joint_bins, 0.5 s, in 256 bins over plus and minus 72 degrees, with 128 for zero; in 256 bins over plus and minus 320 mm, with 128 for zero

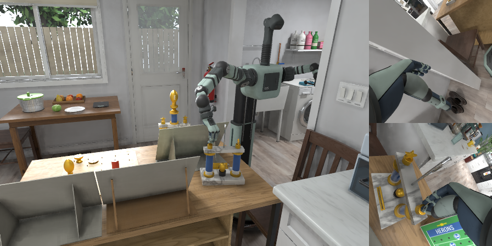R joints 136 57 -39 56 -35 -41 -44, 402 -660 1013, -15 -2 -99, 98 11 -15, 1, tips 13 31 105, 19 44 106, 4 44 105, -11 43 103. L joints 98 132 100 136 72 -27 -117, 217 400 1048, 1 1 -100, -77 64 0, 81, tips 13 10 103, 18 -89 104, 3 -90 105, -11 -90 102. Torso joints 811. Base. Camera 1313 -1290 1507, -83 43 -34, 46 89 1

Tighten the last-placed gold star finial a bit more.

135 117 122 148 146 150 150 0 128 128 128 128 128 128 128 128 128 128 128 128 128 128 128 128 128 128 128 255 128 128 128 128 128 128 128 128 128 128 128 128 128 128 128 128
